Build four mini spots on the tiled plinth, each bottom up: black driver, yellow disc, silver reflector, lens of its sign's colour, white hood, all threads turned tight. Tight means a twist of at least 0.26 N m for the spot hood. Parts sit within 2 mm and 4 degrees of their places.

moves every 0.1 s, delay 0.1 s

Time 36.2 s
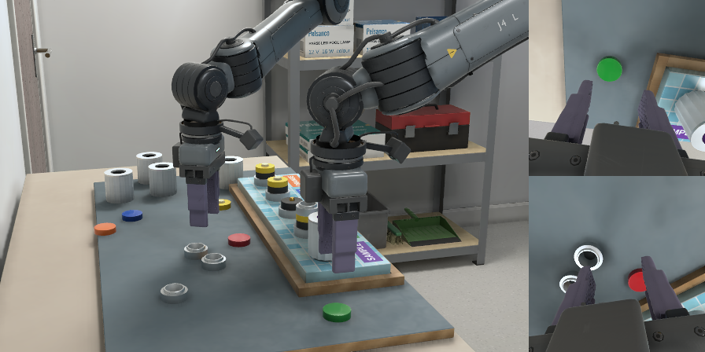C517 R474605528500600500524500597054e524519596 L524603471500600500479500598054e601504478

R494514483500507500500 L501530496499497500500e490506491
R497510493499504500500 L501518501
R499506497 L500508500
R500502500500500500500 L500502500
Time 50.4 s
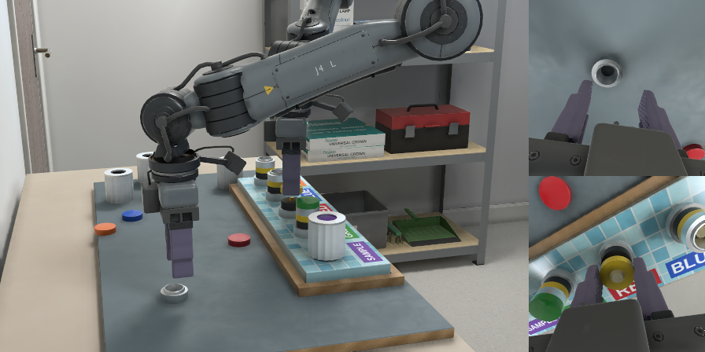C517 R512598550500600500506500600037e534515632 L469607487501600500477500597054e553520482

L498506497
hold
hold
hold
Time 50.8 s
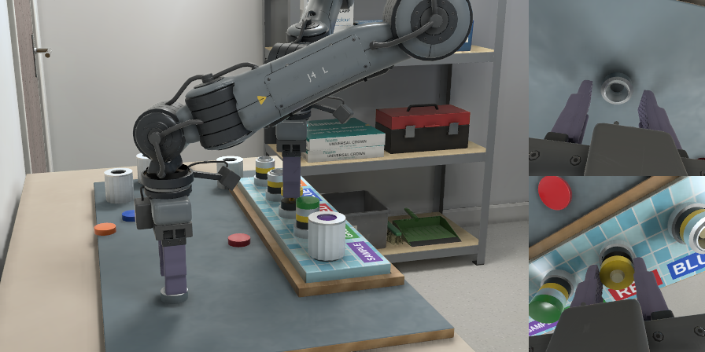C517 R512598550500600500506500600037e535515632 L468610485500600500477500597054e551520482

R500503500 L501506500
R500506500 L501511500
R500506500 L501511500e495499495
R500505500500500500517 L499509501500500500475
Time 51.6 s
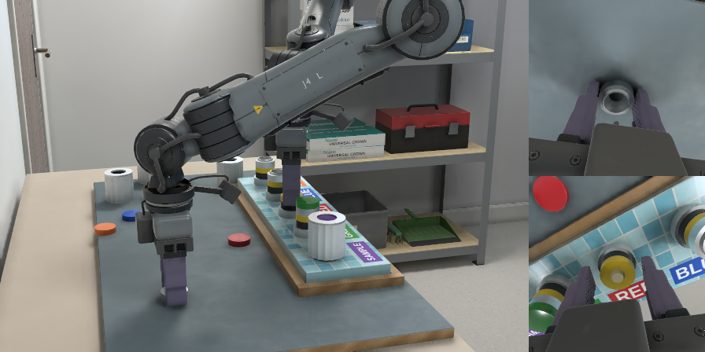C517 R512601550500600500506500600054e535515631 L468615485501600500477500597037e548519480

hold
hold
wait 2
R490497503 L506493508
R478494506 L512486518
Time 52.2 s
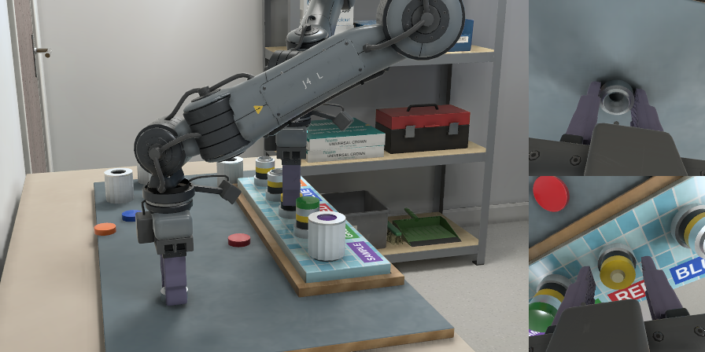C517 R511601550500600500506500600054e535515631 L468615485500600500476500597036e548519480

R465495509 L520483530
R457499510 L524483536
R453503511 L527484540
R452504511 L528485541
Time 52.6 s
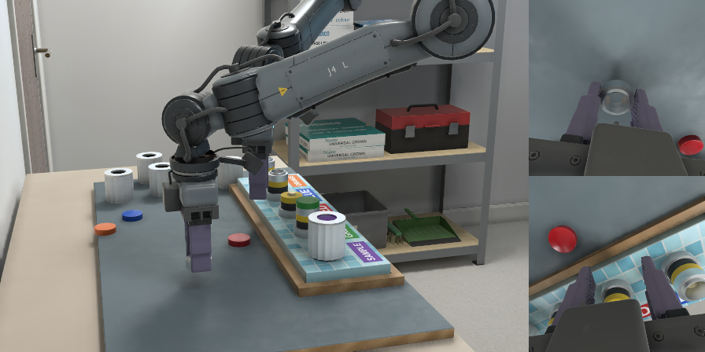C517 R495600554500600500506500600054e538515629 L477607499500600500476500597036e558519482

R452505511e492506482 L528486542
R453506512e487506482 L528487541500500500500
R453506512e484505481 L527488541
R453507511e480505481 L528489542
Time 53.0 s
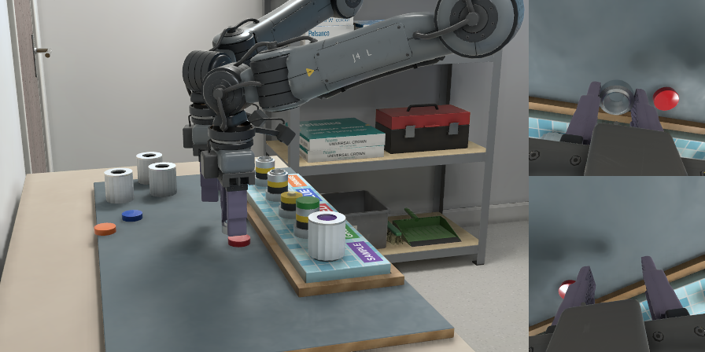C517 R474602559500600500506500600054e536518620 L490601517500600500476500597036e567519480

R453508511e475504483 L528489542
R453508511e471503484 L528490542
R453510511e467501486 L528492542
R455511511 L527493541
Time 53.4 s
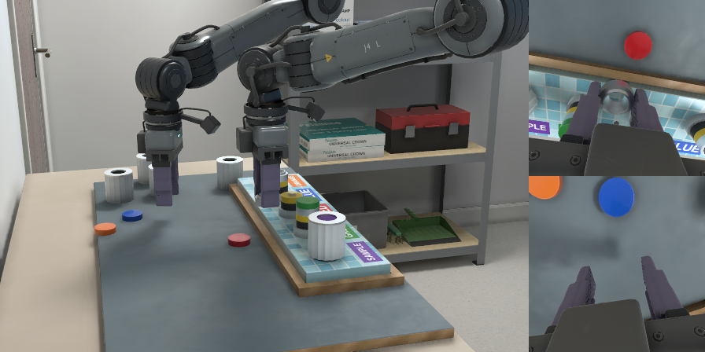C517 R454606564500600500506500600054e525519612 L502597536500600500476500597036e567518477

R464511509 L523496534
R475510506 L516500525
R487507503 L509502514
R495504501 L503502507
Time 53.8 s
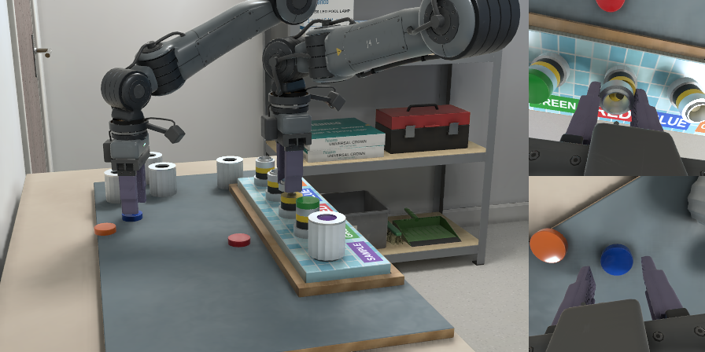C517 R439611568500600500506500600054e510518607 L511596549500600500477500597036e563519479

R499502500
hold
hold
R501504500 L501503499
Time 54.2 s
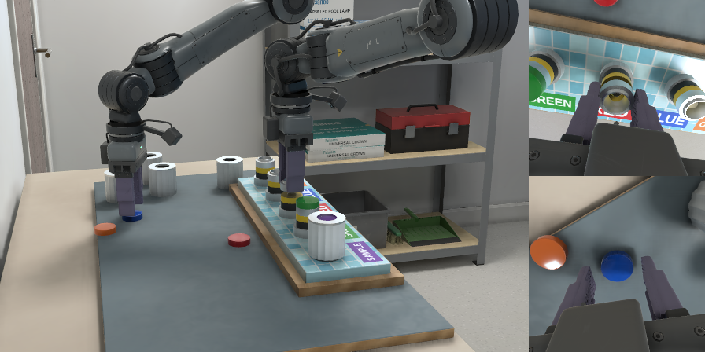C517 R439611568500600500506500600054e510518607 L512596550500600500476500597036e563519480

R501509501 L501506500
R500509500 L500506500
R499506500500500500475 L499504500500500500517
R499503500 L500503500
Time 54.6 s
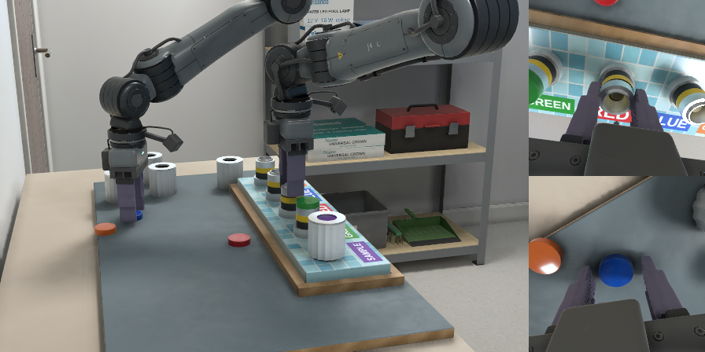C517 R439615568500600500506500600054e508518607 L512598550500600500476500597036e563519481

R500502500
L500501500
hold
L500500500
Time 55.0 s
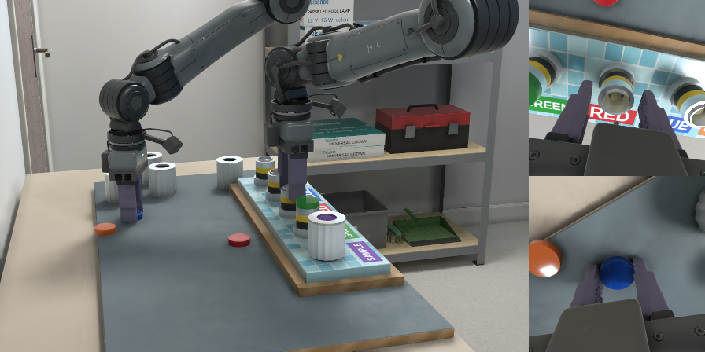C517 R439615568500600500506500600037e508518606 L512599549500600500476500597053e563519481

hold
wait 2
R509490501 L499493500
R519481502 L497486499
R533478503 L492485495
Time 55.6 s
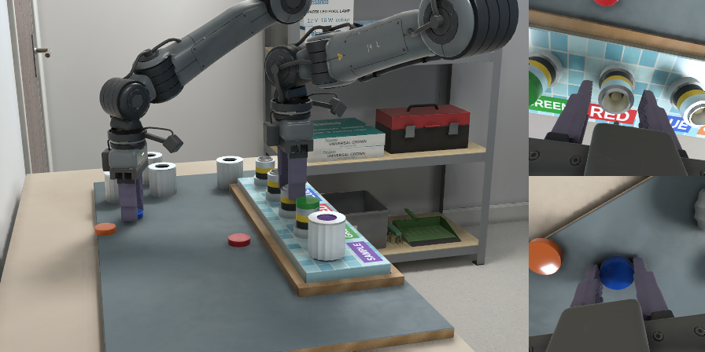C517 R440614568500600500506500600037e510518607 L511598550500600500476500597053e563519480

R543477503 L485488490
R549479504 L480497487
R551481505 L479507486
R552483504 L479514487
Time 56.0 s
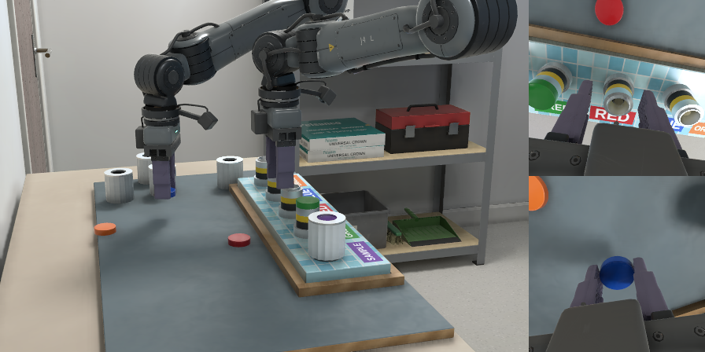C517 R457604569500600500506500600037e529519615 L506593546500600500476500597053e562519479

R552484504 L480517488
R553485504 L481519489
R553487504 L482520489
R553489504 L483521490
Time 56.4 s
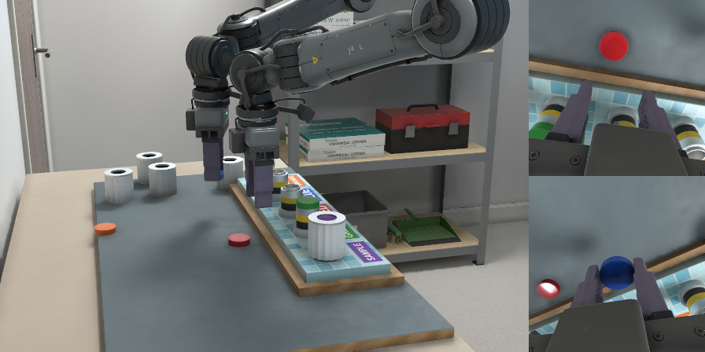C517 R480596571500600500506500600037e545514627 L497600540501600500477500597053e561519484

R551491504 L484521491
R542495503e498485534 L488518493
R530499502e493490524 L492513495
R516501501 L496508497
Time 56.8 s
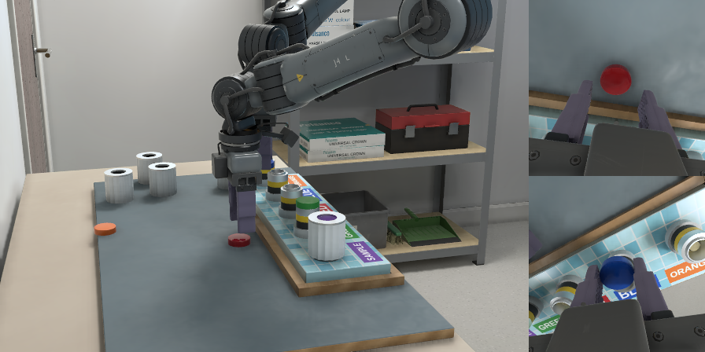C517 R503592573500600501506500600037e548506645 L490610536501600500476500597053e557520488

R508502500 L499504499
R503502500
hold
hold
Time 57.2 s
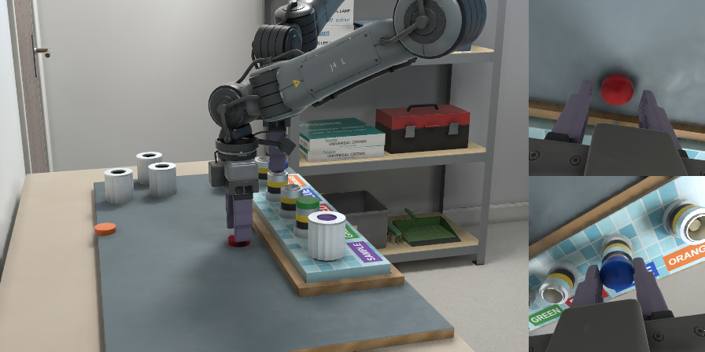C517 R506593573500600500506500600037e547505646 L489612536500600500476500597053e557520489

hold
R500503500 L500504500
R499506500 L500508500
R499507500 L500508500
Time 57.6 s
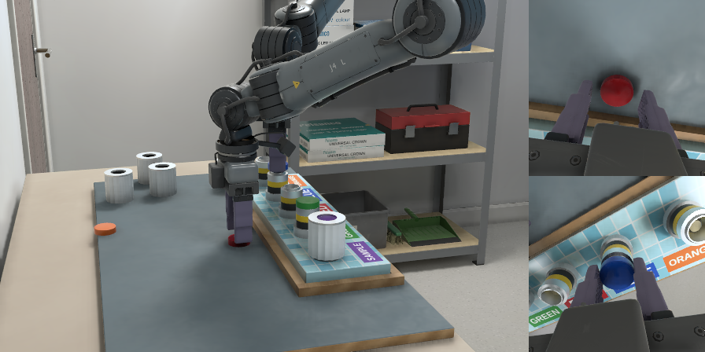C517 R506594573500600500506500600037e547505646 L489613536500600500476500597053e556520489

R500505500500500500517 L500507500500500500476
R501503500
R500502500 L500502500
hold
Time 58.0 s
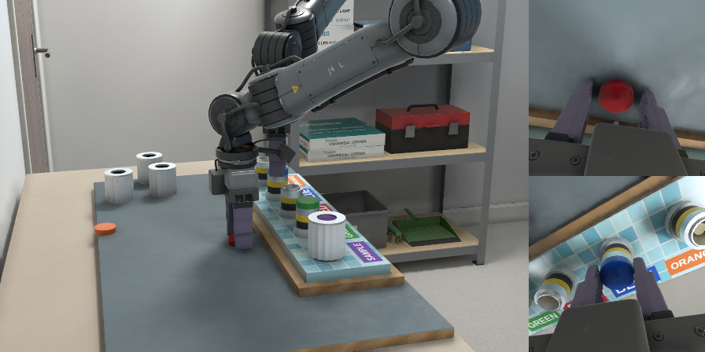C517 R506596573500600501506499600049e547506645 L489615536500600500476500597053e555520490

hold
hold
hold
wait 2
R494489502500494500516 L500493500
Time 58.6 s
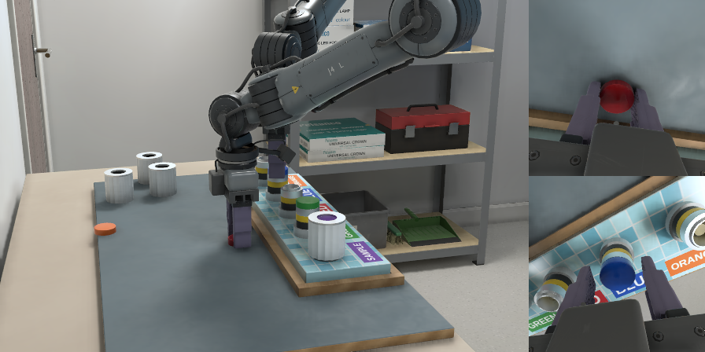C517 R506596573500600500506500600054e547506645 L489615536500600500476500597037e555520490

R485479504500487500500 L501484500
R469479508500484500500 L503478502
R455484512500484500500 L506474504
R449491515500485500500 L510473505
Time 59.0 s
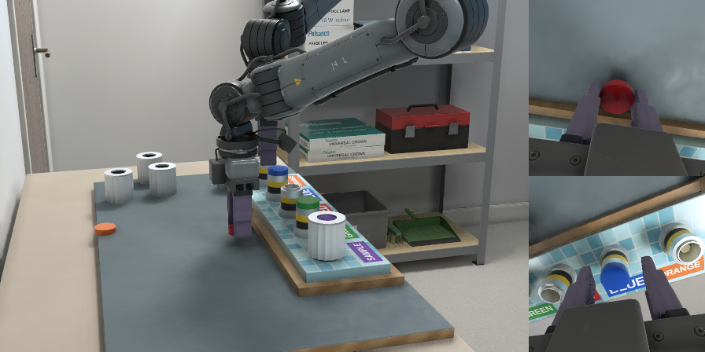C517 R496589575500600500487500599062e553507638 L490608537500600500476500597037e559520487

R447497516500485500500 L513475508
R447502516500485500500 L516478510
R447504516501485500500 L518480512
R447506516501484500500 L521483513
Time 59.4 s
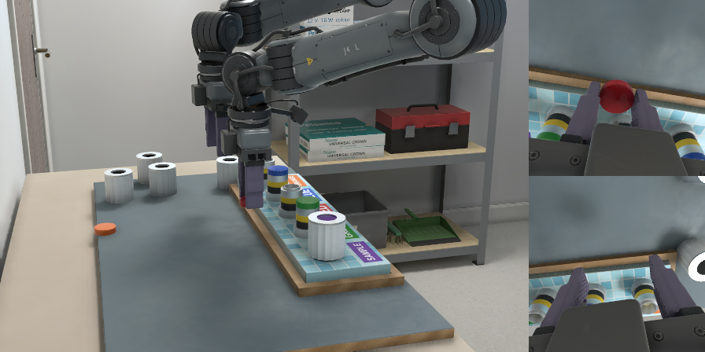C517 R476588581500600499467501595070e552513622 L495598540500600500476500597037e561519483

R446507516500484500500 L522486514
R447509515500485501500 L523491514
R448511514500485501500 L523495515
R448513516501485500500 L520500512
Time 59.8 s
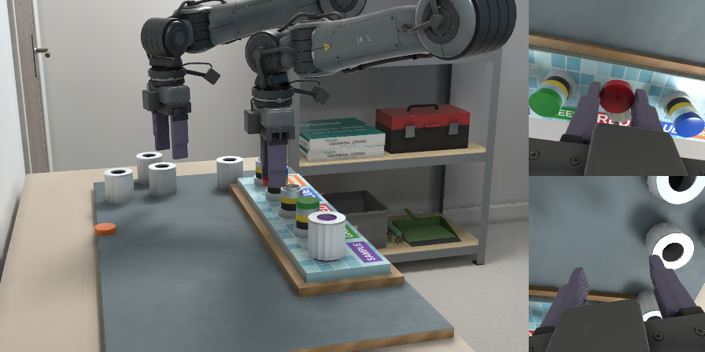C517 R453591588500600500446501584070e534519613 L505592545500600500476500597037e562519479

R450513515500485500500e444496513 L514504509
R460513512500485501500 L507505505
R472512509500486501500
R486509504500491500500
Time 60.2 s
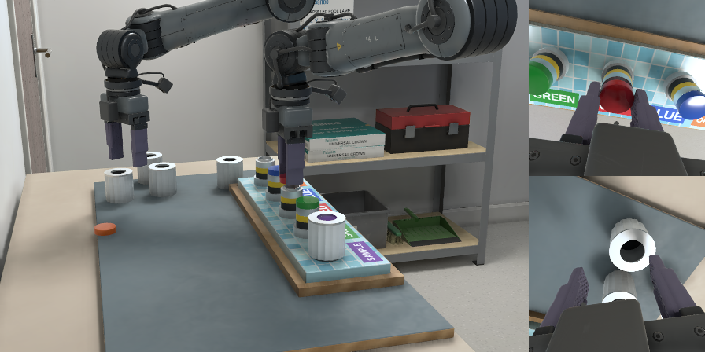C517 R431598595500600500426500567070e507517619 L511593550500600500476500597037e562519479

R494505501 L500501499
hold
hold
hold
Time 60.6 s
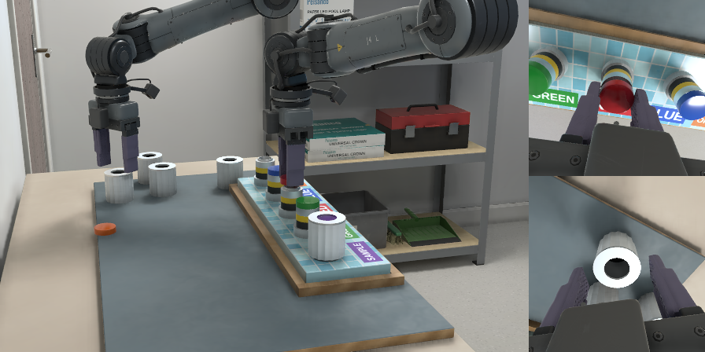C517 R428600595500600500422500563070e505516620 L512593549500600500476500597037e562519479

hold
R501508501 L501503500
R501515501 L501506501
R501516500 L501506501
R500512499500500500476 L500504500500500500517
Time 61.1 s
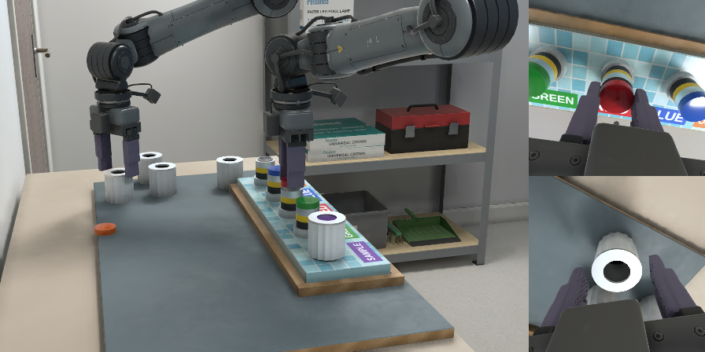C517 R428603596500600500422500563070e504516621 L512595550500600500476500597037e563519479

R499507499 L500503499
R499503500 L500502500
hold
hold
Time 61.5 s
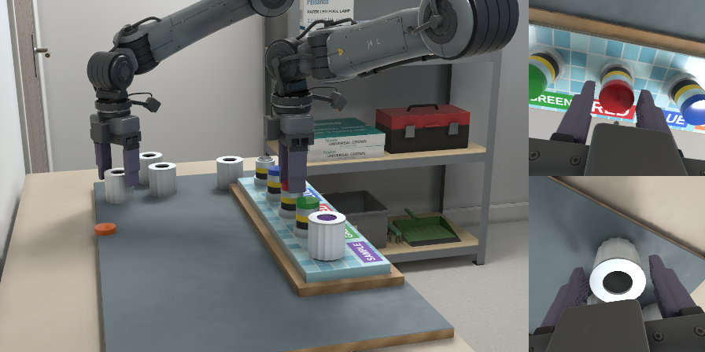C517 R428607595500600500422500563069e502515621 L512596550501600500476500597054e563519480

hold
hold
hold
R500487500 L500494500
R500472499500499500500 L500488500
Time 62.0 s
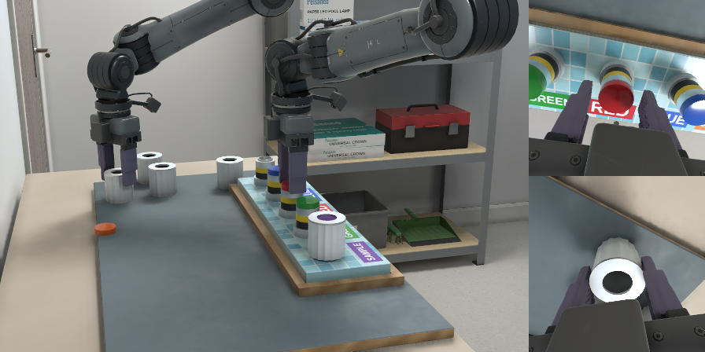C517 R428607595500600500422500563054e502515621 L512596550501600500476500597054e563519480

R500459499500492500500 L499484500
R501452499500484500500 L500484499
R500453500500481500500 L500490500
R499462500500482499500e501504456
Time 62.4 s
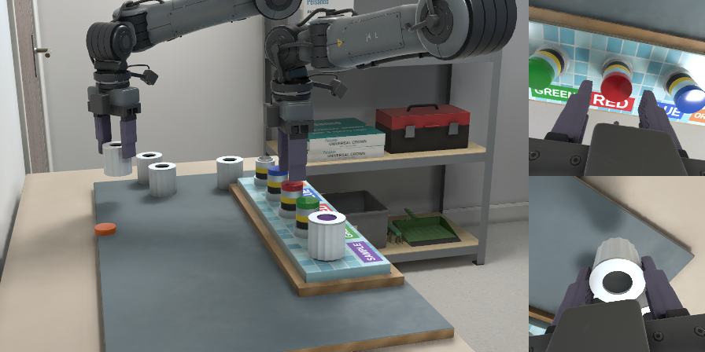C517 R428590595499600500415499553054e507517617 L512590550500600500477500597054e562519477

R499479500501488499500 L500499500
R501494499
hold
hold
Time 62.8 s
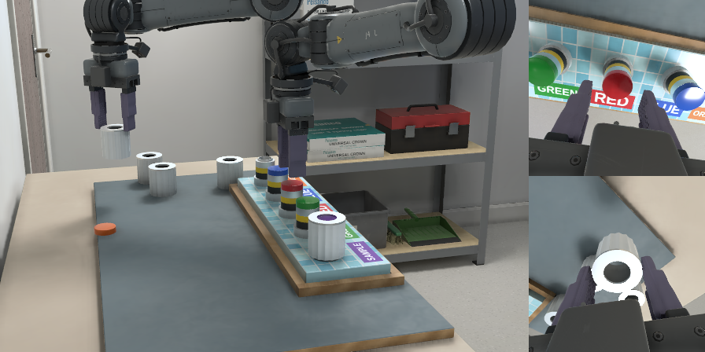C517 R428580596500600501407500538054e507518605 L512589550500600500476500597054e561519477

B500499500
B500492500
B500481500
R500499503 B500467500
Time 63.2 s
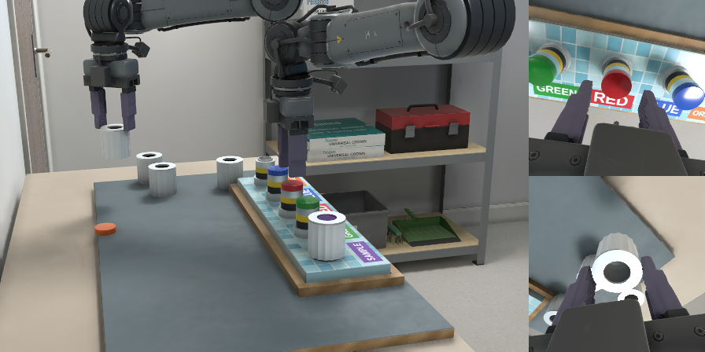C517 R428580597500600500407500538053e506518609 L512589551501600500476500597054e560519481

B500455500
B500446500
B500441500
B500439500
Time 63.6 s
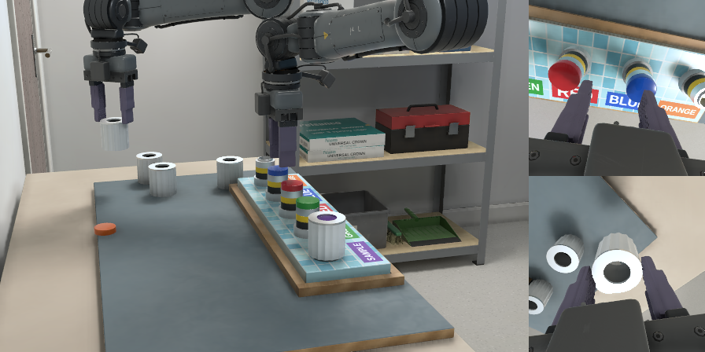C517 R424580614500600500407500538053e503518624 L507589568500600500476500597054e557519496

B500440500
B500445500
B500453500
B500464500
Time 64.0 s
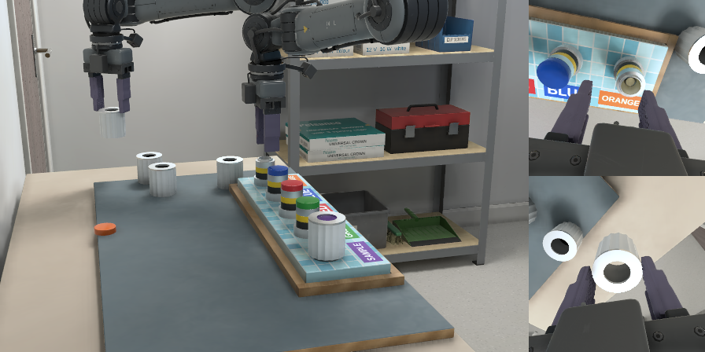C517 R417580640500600501407500538053e496518649 L501589594500600500476500597054e551519521

B500476500
B500489500
hold
hold
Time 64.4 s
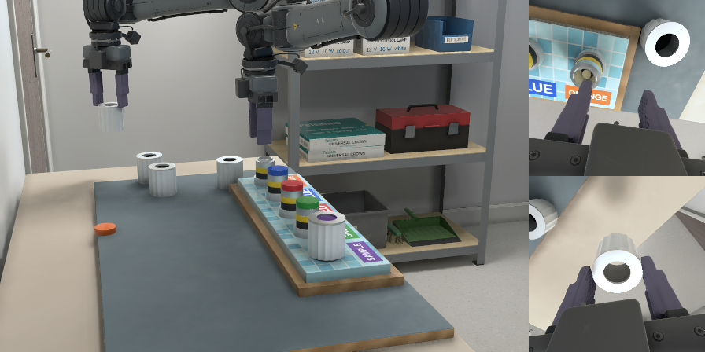C517 R415579652500600500407500538053e494518661 L498589606500600500476500597054e548519533

hold
hold
hold
hold
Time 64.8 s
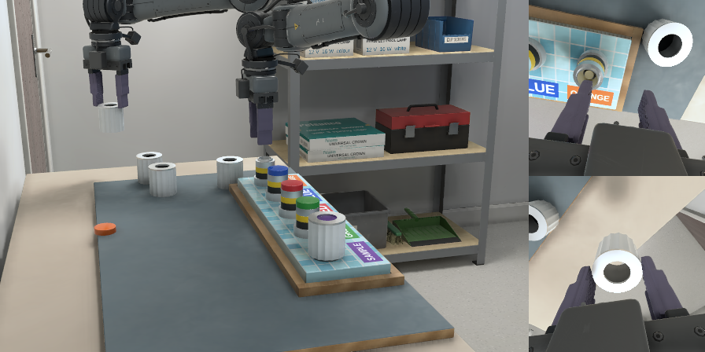C517 R415580651500600500407500538053e494518660 L499589605500600500476500597054e548519532

L500500500500477500516
L500500500500453500500
L500500501500446500500
L498500501499448500500
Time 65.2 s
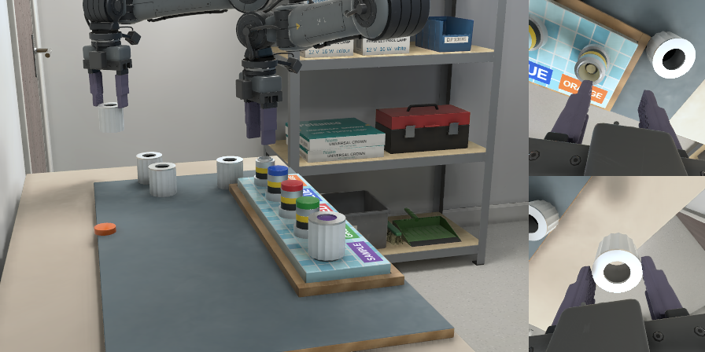C517 R415580651500600500407500538053e494518660 L499589605501600500445500583054e548519534

L491501506499463500500
L482503513500479501500
L472512518500485501500
L467520521500486500500
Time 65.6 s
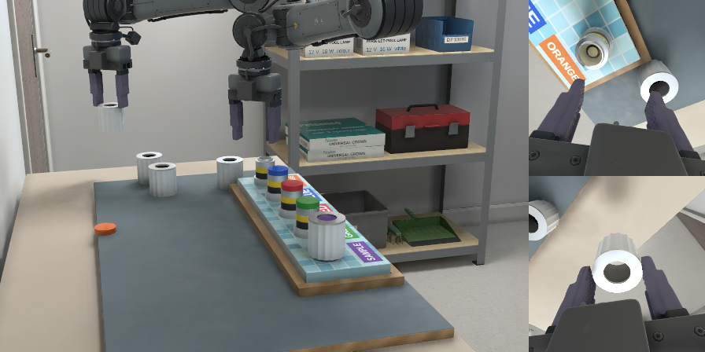C517 R415580651500600500407500538053e494518660 L494589608500600500408500540070e547519542

L473521519500487500500
L482518512500488500500
L491512505500493500500
L496506502e497500502
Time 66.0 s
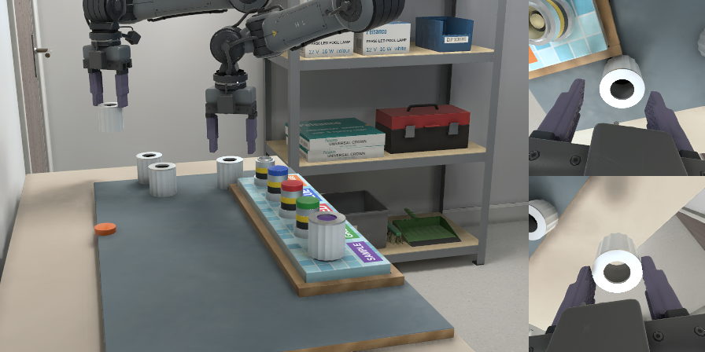C517 R415580651500600500407500538053e494518660 L483598615501600500402501520070e543517560

hold
hold
L500500501
hold
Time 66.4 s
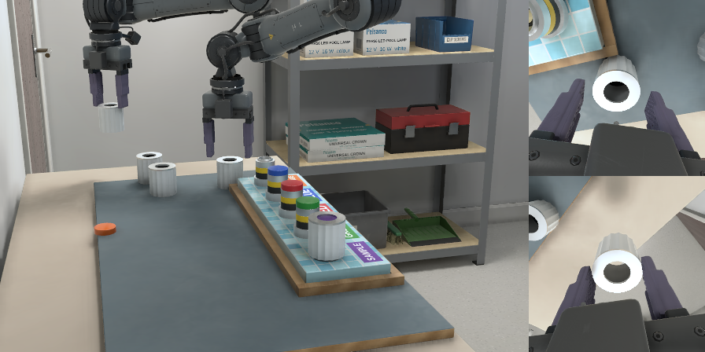C517 R415580651500600500407500538053e494518660 L482600616501600500402501518070e543517561

hold
Le499501495
hold
L500501499e497502491
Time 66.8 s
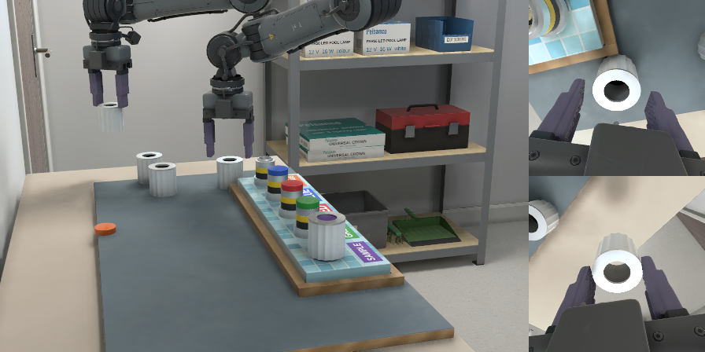C517 R415580651500600500407500538053e494518660 L482600616501600500402501518070e542517560

L501508500
L501514499
L501515501
L500512500500500500476
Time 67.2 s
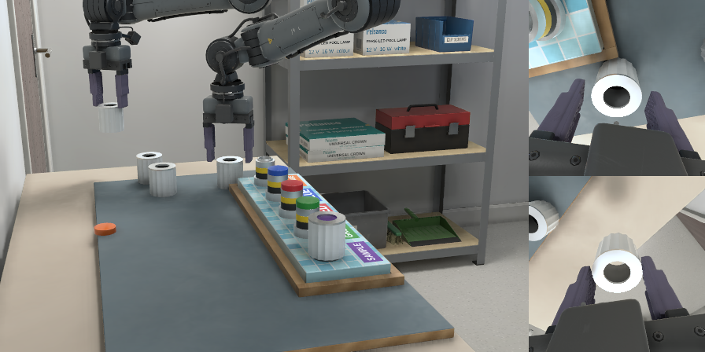C517 R415580651500600500407500538053e494518660 L482603616501600500402501518070e542518559

L500507499
L500503500
hold
hold
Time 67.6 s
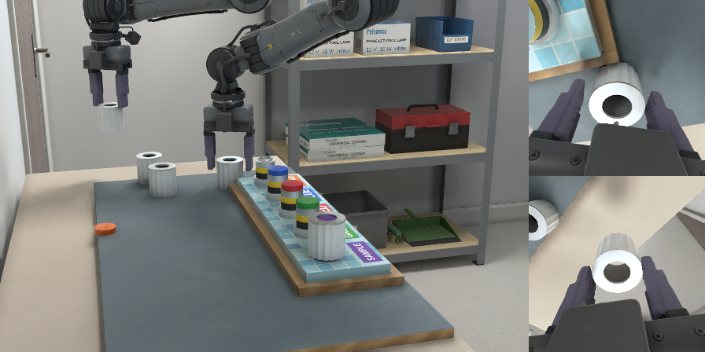C517 R415580651500600500407500538053e494518660 L482607616501600500402501518070e542517561

hold
hold
hold
hold
L500487500
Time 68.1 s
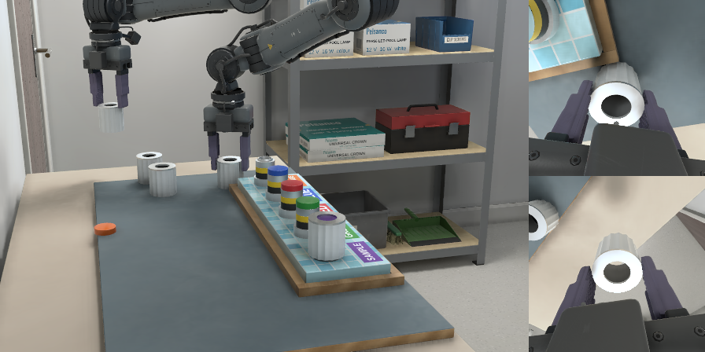C517 R415580651500600500407500538053e494518660 L482607616501600500402501518053e542517561

L500472500500499500500
L499460499500492500500
L499452499500484500500
L500454500499481500500
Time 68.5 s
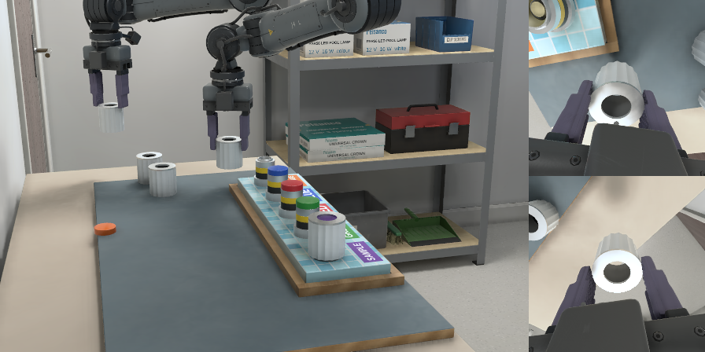C517 R415580651500600500407500538053e494518660 L482590616500600501400500506053e540519554

L500462500499482499500
L500478500500488499500
hold
L501500500
